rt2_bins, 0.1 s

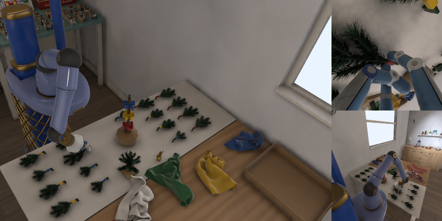R 412 -55 21, 0 53 -85, 2 85 53, 16, tips 0 28 101, 10 4 149, -10 3 148. Base. Camera 1230 -559 1211, -43 59 -68, 73 67 13

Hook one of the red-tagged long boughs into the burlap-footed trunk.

0 128 128 131 128 128 128 230 128 128 128 128 128 128 128 128 128 128 128 128
